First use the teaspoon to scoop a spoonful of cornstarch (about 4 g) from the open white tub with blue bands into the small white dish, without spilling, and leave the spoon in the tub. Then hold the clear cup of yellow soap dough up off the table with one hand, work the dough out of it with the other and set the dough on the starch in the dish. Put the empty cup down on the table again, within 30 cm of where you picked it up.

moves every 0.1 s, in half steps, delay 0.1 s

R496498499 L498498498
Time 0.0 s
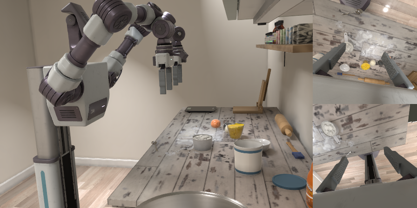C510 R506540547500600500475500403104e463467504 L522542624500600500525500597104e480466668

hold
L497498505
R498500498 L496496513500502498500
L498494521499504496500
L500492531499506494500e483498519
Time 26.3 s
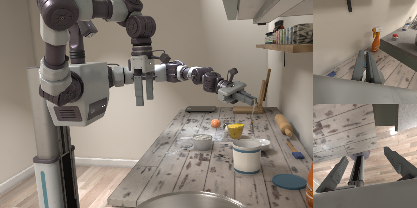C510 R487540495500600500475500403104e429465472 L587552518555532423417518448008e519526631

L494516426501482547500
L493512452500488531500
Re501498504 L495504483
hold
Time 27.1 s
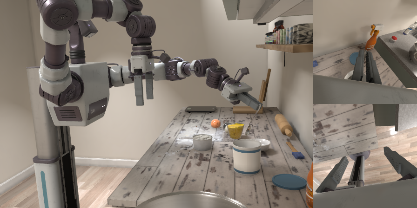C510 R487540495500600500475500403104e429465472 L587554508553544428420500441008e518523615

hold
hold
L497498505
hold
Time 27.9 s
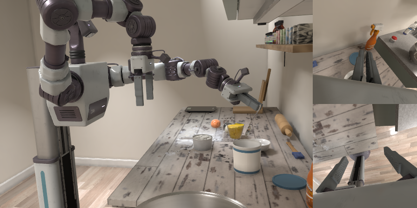C510 R486540495500600500475500403104e429465472 L587556508554543428420500440008e518524616

L513560526490482492500
L513558526488482490500
L513556524488484490500
L510554519490486492500
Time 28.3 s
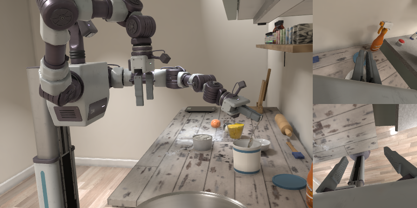C510 R487540495500600500475500403104e429465472 L590568513565535433428500430008e519536620

L504548511
L499544506
L497538505
L497538505
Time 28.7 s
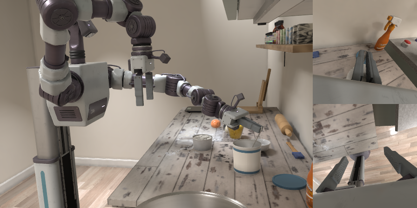C510 R486540495500600500475500403104e429465472 L591578514568532434431500428008e518544621

L499540504
L498540502
L492530501508500509500
L487518505515498516500
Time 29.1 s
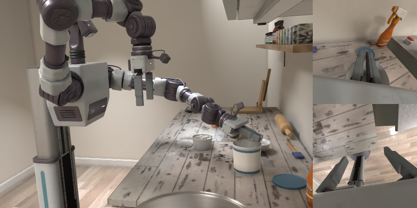C510 R487540495500600500475500403104e429465472 L591585514568532434431500428008e517547620

L481516508522500522500
L479518508522500522500
L478518510520500523500
L478518510520500521500
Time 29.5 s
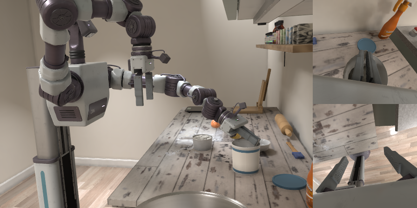C510 R486540495500600500475500403104e429465472 L587590515561553441431500428008e517541615

L484510499520510519500
L491504483519520517500
L494500477519524515500
L491496475521524512500
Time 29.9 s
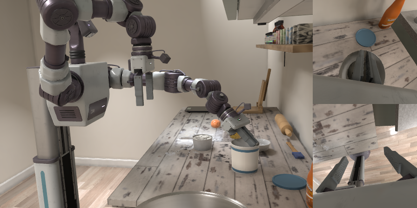C510 R487540495500600500475500403104e429465472 L585592513549566443425500434008e516537608

L488488480521522506500
L483478483522518500500
L477476488523518492500
L473478487522522486500e468478447
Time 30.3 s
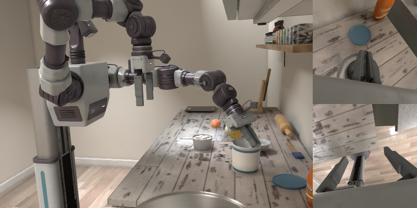C510 R487540495500600500475500403104e429465472 L583589507538577449415508448008e506528584

L470486491519526484500
L469494496520526486500
L469496498520526486500
L468496492520526486500
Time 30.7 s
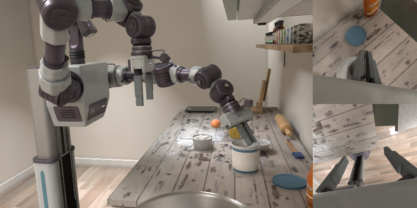C510 R487540495500600500475500403104e429465473 L578587505538580453409524467008e505523581

L466498492520528488500
L465500496520528488500
L465500500520528488500
L468502504520528488500
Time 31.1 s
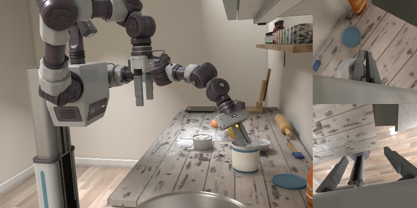C510 R486540495500600500475500403104e429465473 L573587503536583457407534487008e502522578

L468502504520528488500
L469500506521528490500
L467502508521528490500
L467502508519530490500
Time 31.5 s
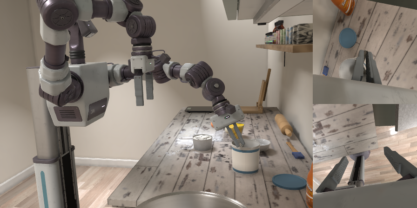C510 R487540495500600500475500403104e429465473 L566588503534586463410541514008e501517577

L470502512519530490500
L472504511519530492500
L474502513519530492500
L474500513517530493500
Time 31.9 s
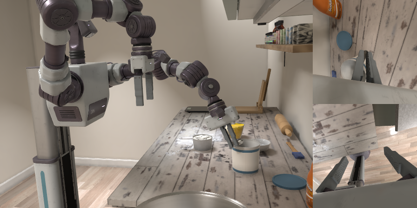C510 R487540495500600500475500403104e429465473 L561589504532589467418543538008e500514577

L474494515517530493500
L475488517517530493500
L475482519517532493500
L479480518515530493500
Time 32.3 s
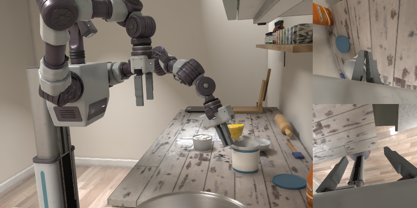C510 R487540495500600500475500403104e429465473 L557587506530591471431542560008e500508578

L486486515509518496500
hold
hold
L498498502500500500500
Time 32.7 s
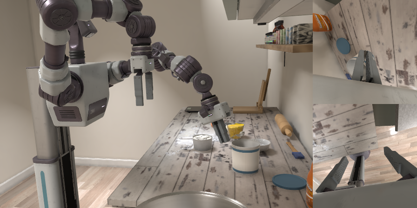C510 R486540495500600500475500403104e429465473 L555586508529592473437540567008e499506579

hold
hold
L519496535502502498500
L541494566502504498500
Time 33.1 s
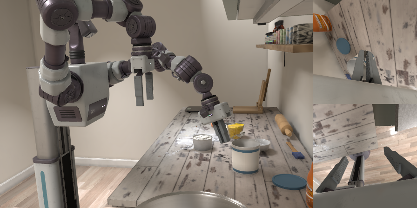C510 R486540495500600500475500403104e429465473 L555586508529592473437540567008e499506579

L557494587502504500500
L555498587502504500500e534504551
L552502584504504499500
L550506580504504499500
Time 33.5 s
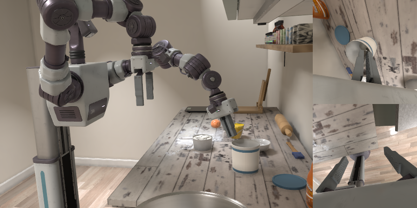C510 R487540495500600500475500403104e429465473 L568585526529592474440539570008e507504592

L547514577504504499500
L546524571504504497500
L541534568504504497500
L538542562504504497500
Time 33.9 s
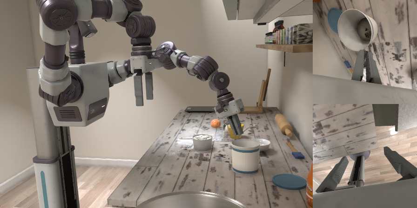C510 R486540495500600500475500403104e429465472 L577590540529592475443537573008e511506600

L535548559504504499500
L532550551504504499500
L529546547500504498500
L526538542495502495500
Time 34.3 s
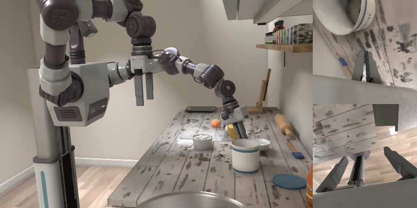C510 R487540495500600500475500403104e429465472 L584599549529593477445536575008e513512603

L519518525482498493500
L507500505470494493500
L503486495462492493500
L501482492460492491500
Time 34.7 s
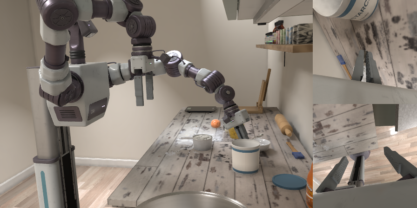C510 R487540495500600500475500403104e429465472 L588602553534586462445551566008e518516618

L501480492460492491500
L501480492460492491500
L503478493460492491500
L503478493460492491500
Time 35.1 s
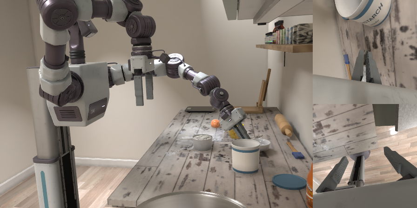C510 R487540495500600500475500403104e429465472 L588599551542570443445570546008e519521635

L501478496460492491500
L500480498460492493500
L499476504460496495500
L496474509461502497500
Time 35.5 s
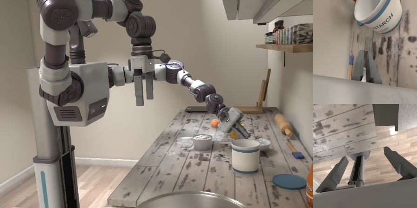C510 R487540495500600500475500403104e429465472 L589594550548550428447582522008e518530646

L492474514459506497500
L491476518459508499500
L492476522459508499500
L490476522459508499500
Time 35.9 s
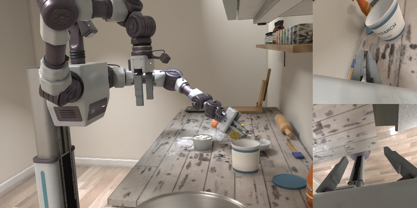C510 R487540495500600500475500403104e429465472 L588589553545528415448585500008e515541655

L490476522460508501500
L490474524460508501500
L490474524460508501500
L490478524462506501500
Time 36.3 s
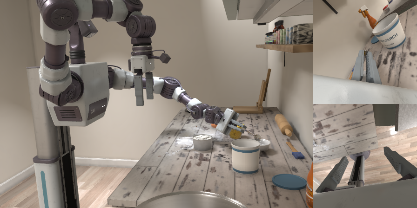C510 R487540495500600500475500403104e429465472 L586585558540503409447582479008e512553658

L493486516474504501500
hold
L496494499498500498500
hold
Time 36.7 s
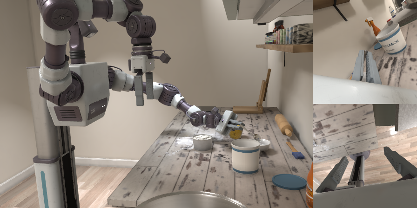C510 R487540495500600500475500403104e429465472 L586583560539493408446579471008e510559658

hold
L493464493
L489430486500500502500
L488420478503496507500
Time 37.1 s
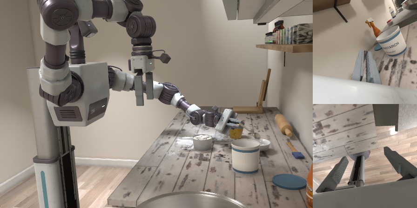C510 R487540495500600500475500403104e429465472 L585576559539493408446579471008e511554660

L485438472509490515500
L487458472515482528500
L487476474521476537500
L485488476524474540500
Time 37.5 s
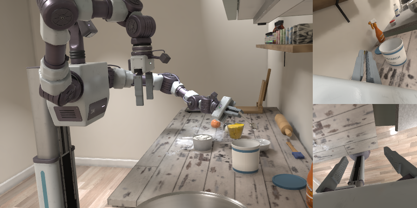C510 R487540495500600500475500403104e429465472 L583567553549509413436571471008e512541664

L483492473524474542500
L481490473524474542500
L481490473524472542500
L479492473524472542500
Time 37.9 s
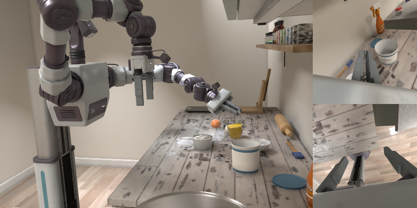C510 R487540495500600500475500403104e429465473 L580566548557537427423555468008e515526658

L480492477524474540500e513418416
L485494486515482528500
hold
hold
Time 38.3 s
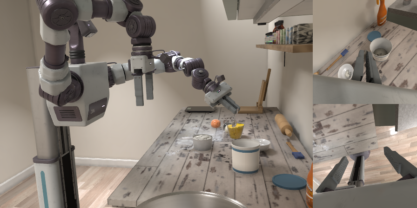C510 R486540495500600500475500403104e429465472 L577565544556556439418543463008e517515647

L499498506500500500500
hold
hold
L500470457485492509500
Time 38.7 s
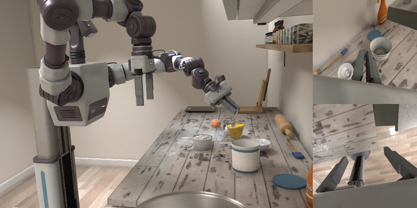C510 R487540495500600500475500403104e429465472 L577565544556556439418543463008e517514647

L504444414471482518500
L505440385464478525500
L506456381462476525500
L505478385460476526500
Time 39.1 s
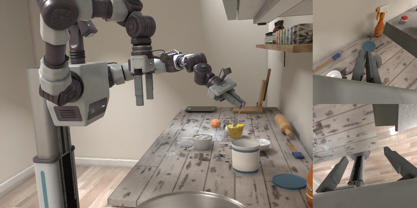C510 R487540495500600500475500403104e429465472 L579555524557550435419520444008e518515630

L505502397461478521500
L501532431467496510500
L497556464477514498500
L497568492482524491500
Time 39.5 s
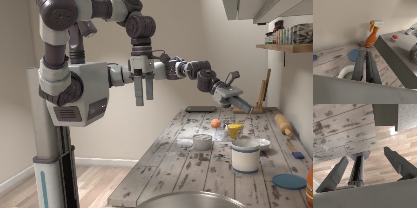C510 R486540494500600500475500403104e429465472 L580560508555541427421499439008e519526620

L496570501486524488500
L494566503488518492500
L494558499493510495500
L496550499497504496500
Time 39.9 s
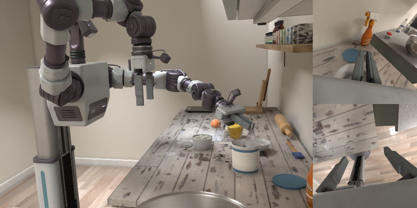C510 R487540495500600500475500403104e429465472 L579574507548532418414499449008e519539623

L496548501500502498500
L497548505
L497544505502500502500
L499534508511500506500
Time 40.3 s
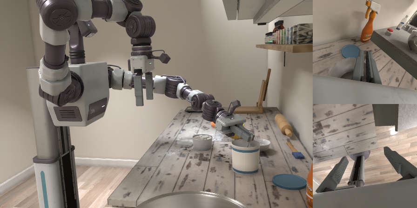C510 R486540495500600500475500403104e429465472 L579583507547532418413500450008e518544622

L500520512520500510500
L499514516525500514500
L497516519527500515500
L496518523527500515500
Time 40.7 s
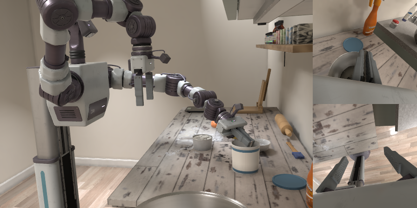C510 R486540495500600500475500403104e429465472 L579588509543548424413500451008e518539618

L498516525525498514500
L509512517521488514500
L520504509519478515500
L525502502521472512500
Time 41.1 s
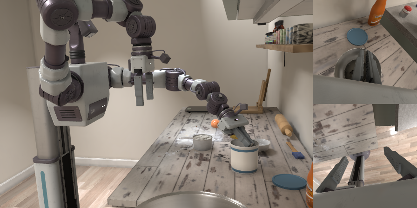C510 R487540495500600500475500403104e429465472 L581592513542564436417499444008e517533611

L520496500520474510500
L509490494521488506500
L496480489523504502500
L483476485526516495500
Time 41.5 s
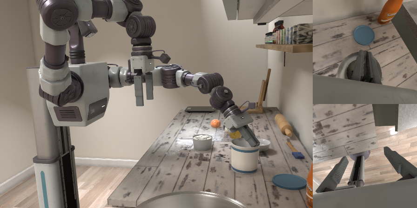C510 R487540495500600500475500403104e429465472 L584590511544575450422504437008e511527593

L477478484524522489500
L471486485522526486500
L470492489522526486500
L470494489522528488500
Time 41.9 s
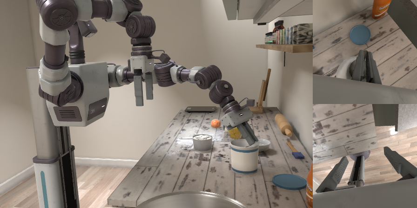C510 R486540495500600500475500403104e429465473 L580587507542579455414520453008e506523583

L470496489522528488500
L468498492522526488500
L467500496523526490500
L467500498521528490500
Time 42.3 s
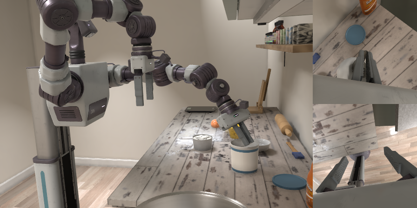C510 R486540495500600500475500403104e429465473 L575587504541582460409533475008e501522577

L467500498521528490500
L468502502521528490500
L468502504521528492500
L467504506521530492500
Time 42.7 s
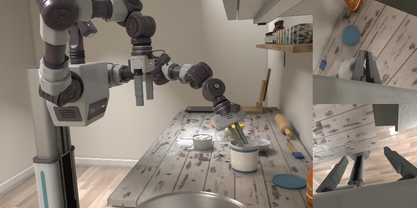C510 R487540495500600500475500403104e429465473 L569588503538585465409541498008e499519574

L467502506521530492500
L469502510519530494500
L469502510519530494500
L472502511519530494500
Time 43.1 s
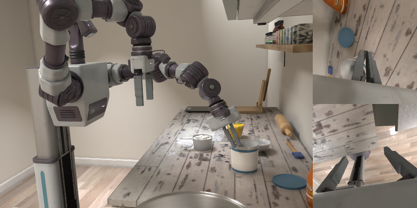C510 R486540495500600500475500403104e429465473 L564589503535588469413543524008e498516574

L472500511519530494500
L474496515519530494500
L474488515517532493500
L475482519517532495500
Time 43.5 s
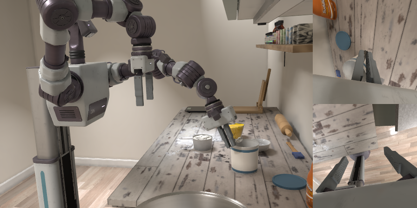C510 R486540495500600500475500403104e429465473 L559588505533591473423542548008e497511574

L477478519515530495500e499484506
L484484513509520496500
L491494508
hold
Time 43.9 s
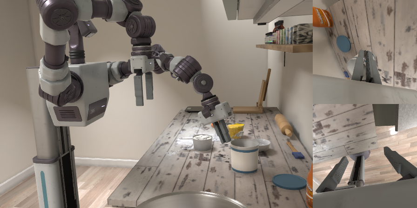C510 R486540495500600500475500403104e429465473 L556585507532592475432540561008e497508576

hold
hold
hold
hold
L498496509
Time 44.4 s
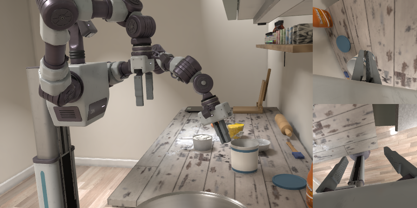C510 R486540495500600500475500403104e429465473 L556586506532592475432540561008e497508576

hold
hold
hold
L517498536502502500500
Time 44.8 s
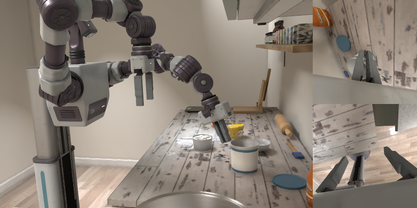C510 R487540495500600500475500403104e429465473 L556585507532592475432540561008e498507576

L539496566504506499500
L555494587502508500500
L555496587502508500500
L555498585502506500500
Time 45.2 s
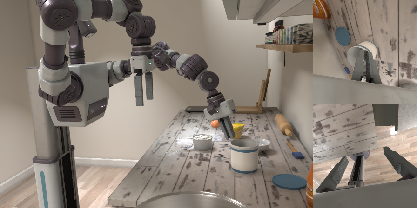C510 R487540495500600500475500403104e429465473 L566585521531592476435539565008e505505588

L551500580504506499500
L547510577504508499500
L546520575504508497500
L543534569504508497500
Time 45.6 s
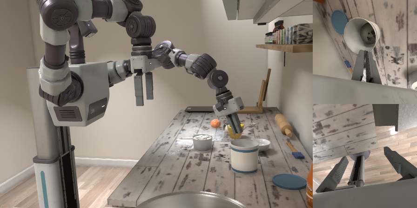C510 R486540495500600500475500403104e429465472 L576587537530592476439538569008e510505597

L538542564504508499500
L533550555504508499500
L532552551504508497500
L527552546502508498500
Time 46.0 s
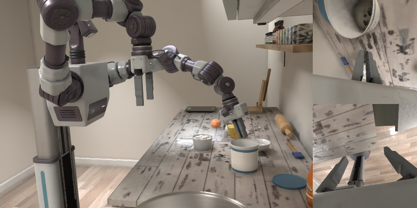C510 R487540495500600500475500403104e429465472 L584597548529593477443536574008e513512602

L526542540495504497500
L517522525483500495500
L507502507470496491500
L503486495462492491500
